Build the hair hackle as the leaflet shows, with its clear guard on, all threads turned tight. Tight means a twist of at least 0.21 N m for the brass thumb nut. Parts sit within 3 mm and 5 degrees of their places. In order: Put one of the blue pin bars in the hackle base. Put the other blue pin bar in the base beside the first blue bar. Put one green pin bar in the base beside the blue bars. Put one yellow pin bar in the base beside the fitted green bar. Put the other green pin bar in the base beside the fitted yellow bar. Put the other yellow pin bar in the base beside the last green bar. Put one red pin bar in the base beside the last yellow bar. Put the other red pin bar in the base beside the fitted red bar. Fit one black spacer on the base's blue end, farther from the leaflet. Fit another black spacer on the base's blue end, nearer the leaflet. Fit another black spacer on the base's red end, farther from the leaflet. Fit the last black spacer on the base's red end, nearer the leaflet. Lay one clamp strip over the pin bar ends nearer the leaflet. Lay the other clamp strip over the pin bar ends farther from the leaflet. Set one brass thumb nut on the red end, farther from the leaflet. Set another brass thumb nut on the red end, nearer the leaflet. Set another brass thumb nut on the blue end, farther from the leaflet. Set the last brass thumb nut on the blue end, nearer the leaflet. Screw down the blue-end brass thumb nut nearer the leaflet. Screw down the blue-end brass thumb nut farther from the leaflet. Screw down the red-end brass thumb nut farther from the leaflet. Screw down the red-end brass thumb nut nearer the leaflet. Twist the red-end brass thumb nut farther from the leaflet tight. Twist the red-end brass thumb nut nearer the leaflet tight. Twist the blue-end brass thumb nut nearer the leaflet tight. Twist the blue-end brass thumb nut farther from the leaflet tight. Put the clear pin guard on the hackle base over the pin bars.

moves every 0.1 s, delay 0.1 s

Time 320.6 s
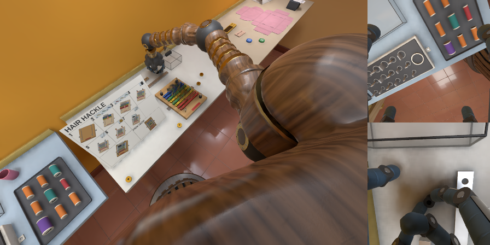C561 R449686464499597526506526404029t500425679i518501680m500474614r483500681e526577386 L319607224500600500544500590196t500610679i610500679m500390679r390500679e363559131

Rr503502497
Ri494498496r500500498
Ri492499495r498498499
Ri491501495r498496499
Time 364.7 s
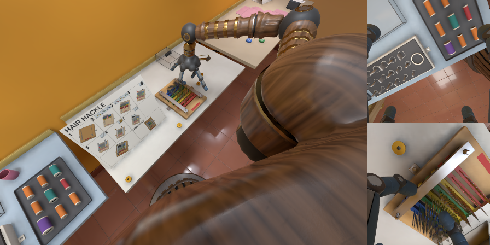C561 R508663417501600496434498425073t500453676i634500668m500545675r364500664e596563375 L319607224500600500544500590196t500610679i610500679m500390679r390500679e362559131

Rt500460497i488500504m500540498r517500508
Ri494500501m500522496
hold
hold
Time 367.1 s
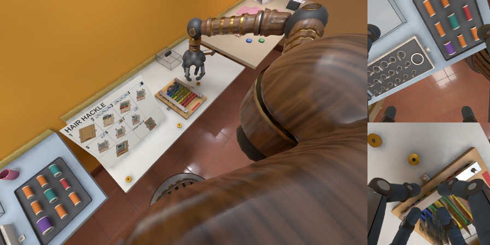C561 R517661425501600498444499417046t500468679i533500679m500533679r467500679e601561373 L319608224500600500544500590196t500610679i610500679m500390679r390500679e362559131

R523526519502492501500e503517498
R514529511501495500500e500518499
R507526504501498500500e497516501
R503519501501499500500
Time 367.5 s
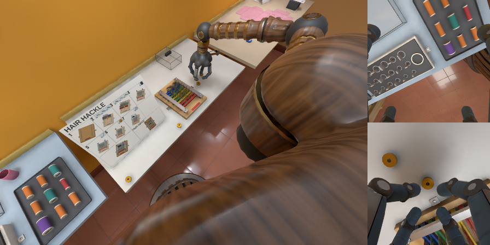C561 R527671434500600499455499411045t500468679i532500679m500533679r467500679e603568371 L318607224500600500544500590196t500610679i610500679m500390679r390500679e362559131

R502513499
R500505499
hold
hold
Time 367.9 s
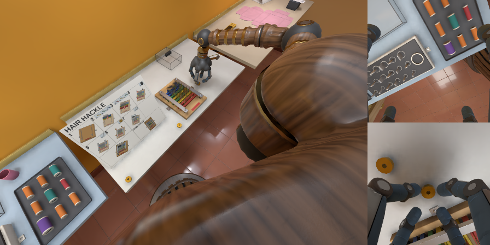C561 R528677434500600500455500410045t500468679i532500679m500533679r467500679e603571371 L318607224500600500544500590196t500610679i610500679m500390679r390500679e362559131

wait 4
R500499499
hold
hold
hold
R501505499
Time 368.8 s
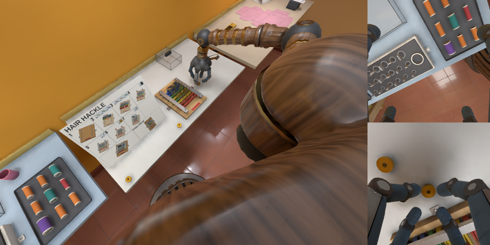C561 R527677434500600500455500411045t500468679i532500679m500533679r467500679e603571371 L318607224500600500544500590196t500610679i610500679m500390679r390500679e362559131

R500512499
R500518500
R501520500
R501516499e495508502
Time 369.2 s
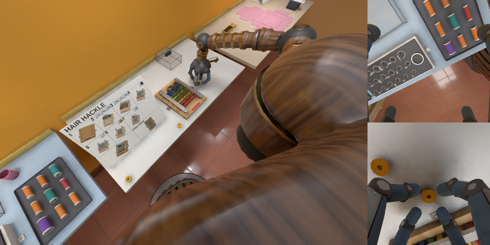C561 R527683434500600500455500411045t500468679i532500679m500533679r467500679e602575371 L318607224500600500544500590196t500610679i610500679m500390679r390500679e362559131

R500510499
R500504499
hold
hold
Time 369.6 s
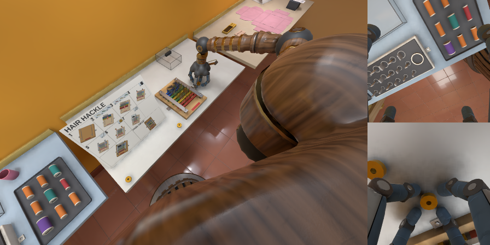C561 R527687434500600500455500410045t500468679i532500679m500532679r468500679e601577371 L318607224500600500544500590196t500610679i610500679m500390679r390500679e362558131

Rm499501500
Rt500502500i498500500m500498500r502500500
Rt500505500i495500500m500495500r504500500
Rr504500500
Rt500505500i495500500m500495500r505500500
Rt500505500i495500500m500495500r505500500
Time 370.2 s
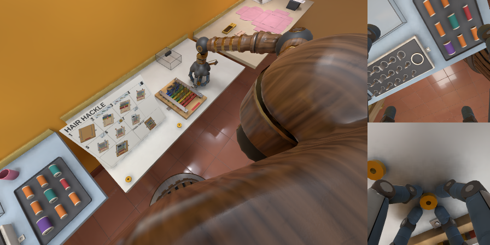C561 R527687434500600500455500410036t500472679i528500679m500528679r471500679e601577371 L318607224500600500544500590196t500610679i610500679m500390679r390500679e362558132

Ri495500500m500495500r505500500
Rt500505500i495500500m500495500r505500500
Rt500505500i495500500m500495500r505500500
Rt500499500i499500500m501500500r505500500
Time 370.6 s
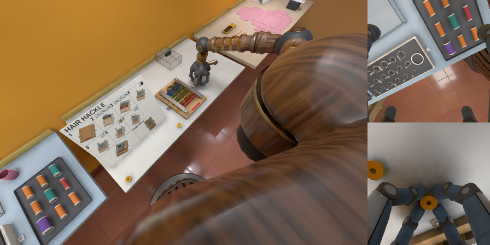C561 R527687434500600500455500411027t500477679i523500679m500523679r476500679e601577371 L318607224500600500544500590196t500610679i610500679m500390679r390500679e362558132

Rt500503498i496500498m500496498r504500498
Rt500508495i488500493m500487493r511500493
Rt500515493i480500489m499480489r518500489
Rt500516492i478500487m500478487r521500488
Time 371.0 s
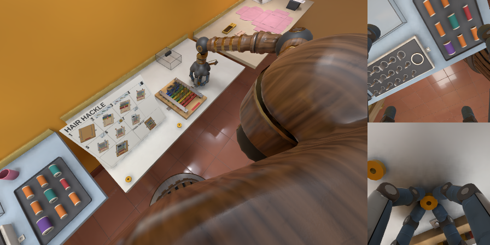C561 R527687434500600500455500411024t500478678i522500678m500522678r478500678e601577371 L318607224500600500544500590196t500610679i610500679m500390679r390500679e362558131

Rt500515492i478500488m500479488r520500489
hold
hold
R501496500
R501492500
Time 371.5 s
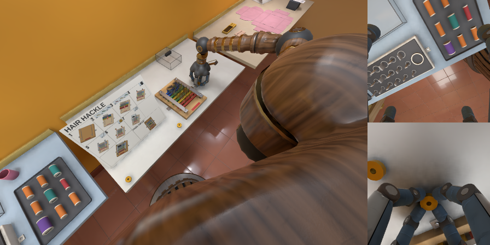C561 R527687434500600500455500411023t500479678i521500678m500522678r479500678e601577371 L318607224500600500544500590196t500610679i610500679m500390679r390500679e362558131

R501487500
R500482499
R500479499
R501479499e502487500
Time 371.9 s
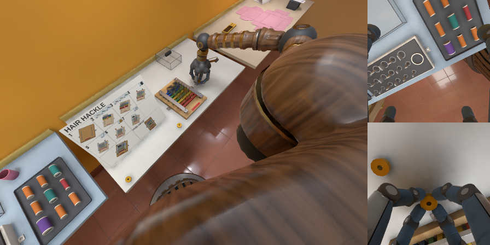C561 R527681434500600500455500411023t500479678i521500678m500522678r479500678e602574371 L318607224500600500544500590196t500610679i610500679m500390679r390500679e362558131

R501484500e500489501
R500489500
R500494499
hold
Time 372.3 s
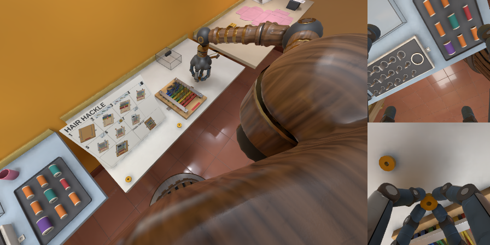C561 R527675434500600500455500411023t500479678i521500678m500522678r479500678e603570371 L318607224500600500544500590196t500610679i610500679m500390679r390500679e362558131

hold
R502495497
R503490492500502500500
R505489482500504500500
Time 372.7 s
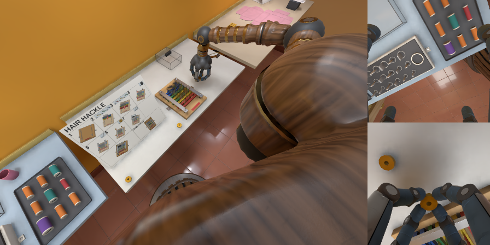C561 R527673433500600500455500411023t500479678i521500678m500522678r479500678e603569370 L318607224500600500544500590196t500610679i610500679m500390679r390500679e362558131

R507490472500505500500
R509492464500507500500e519490487
R509494458500509500500e522489484
R504495455499509501500e519494485
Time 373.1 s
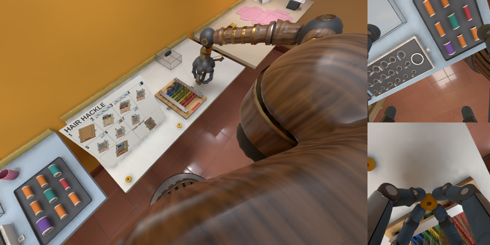C561 R530669420500600501446501416023t500479678i521500678m500522678r479500678e611565366 L318607224500600500544500590196t500610679i610500679m500390679r390500679e362558131

R499496456499509501500
R495498463499508500500
R493500471499506500500
R495504484499503500500
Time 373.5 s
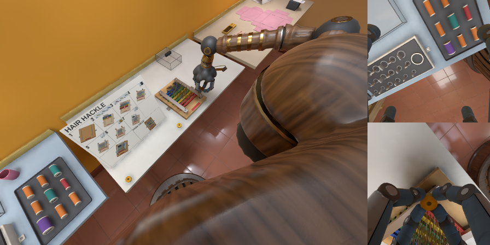C561 R529668403500600501436500423023t500479678i521500678m500522678r479500678e618564360 L318608224500600500544500590196t500610679i610500679m500390679r390500679e362559132

R499508494499501500500
hold
R501501500
hold
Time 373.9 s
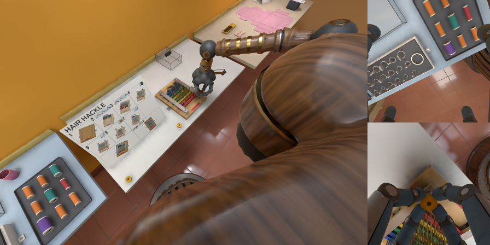C561 R528671400500600500435500424023t500479678i521500678m500522678r479500678e618565359 L318608224500600500544500590196t500610679i610500679m500390679r390500679e362559132

hold
R500502499
R500504499
R500505499500500499500
R500505499
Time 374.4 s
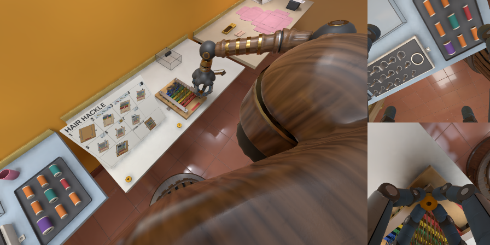C561 R528672400500600500435500424023t500479678i521500678m500522678r479500678e618566360 L318608224500600500544500590196t500610679i610500679m500390679r390500679e362559132

R501505499
R501505499
hold
hold
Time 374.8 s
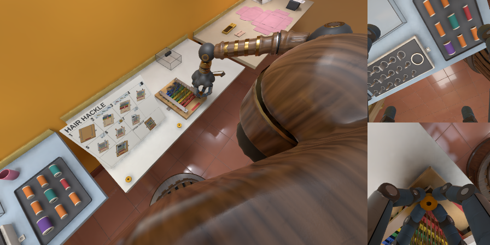C561 R528674400501600500435500424023t500479678i521500678m500521678r479500678e617568360 L318608224500600500544500590196t500610679i610500679m500390679r390500679e362559132

hold
Rt500507496i489500495m500489495r510500495
Rt500501500i499500500m500499500r501500500
Rt500499500i501500500m500501500r499500500
Rt500499500i501500500m500502500r499500500
Rt500498499i502500499m500502499r498500499
Rt500498499i502500499m500503499r498500499
Rt500493500i507500500m500506500r493500500
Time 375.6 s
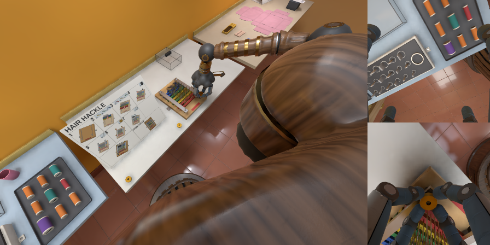C561 R528674400501600500435500424028t500476679i524500679m500524678r476500678e617568360 L318608224500600500544500590196t500610679i610500679m500390679r390500679e362559132

Rm500506501
Rm500505501
R501500500
hold
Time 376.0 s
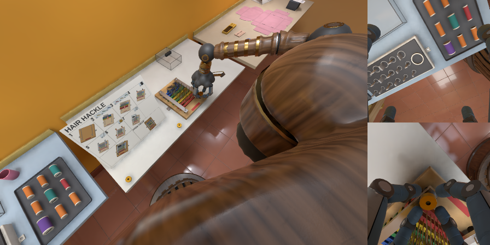C561 R528674400501600500435500424040t500469679i530500679m500529679r470500678e617568360 L318608224500600500544500590196t500610679i610500679m500390679r390500679e362559132

hold
hold
R501493499e498493502
R501485499
R500476499
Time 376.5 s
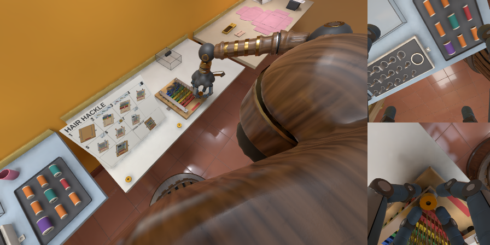C561 R528673400501600500435500424042t500469679i530500679m500530679r469500678e617566360 L318607224500600500544500590196t500610679i610500679m500390679r390500679e362558132

R499470497
R492476486500503501500
R483486473500507501500e495492504
R477494464500509500500
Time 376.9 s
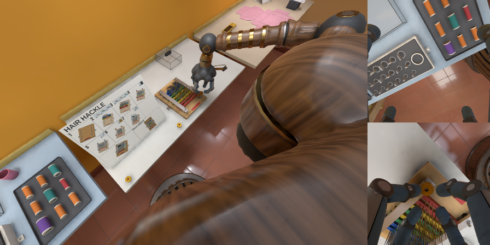C561 R527662397500600500433500426042t500469679i530500679m500530679r469500678e619560359 L318607224500600500544500590196t500610679i610500679m500390679r390500679e362558132

R473498460499510500500
R473501458499510500500
R473500459500510500500
R474500459500510500500e479509516
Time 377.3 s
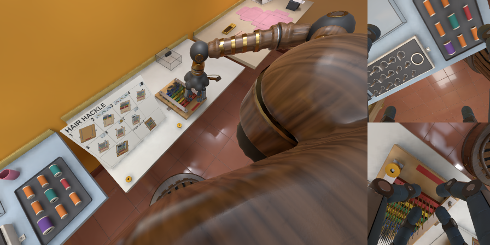C561 R515662380500600500423500437042t500469679i530500679m500530679r469500678e614562364 L318608224500600500544500590196t500610679i610500679m500390679r390500679e362559132

R474500459499510501500e476510516
R474500458499510501500
R474503460500509500500
R476514463499508500500
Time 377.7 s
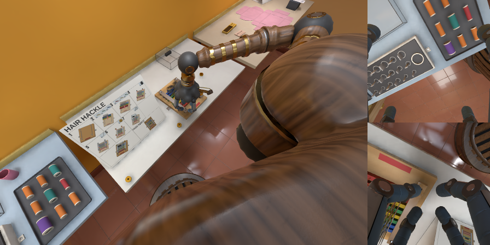C561 R503661362500600501414500450042t500469679i530500679m500530679r469500678e604566371 L318607224500600500544500590196t500610679i610500679m500390679r390500679e362558132

R480522469499508500500
R488527479500505501500
R495528489500502501500
R499522496
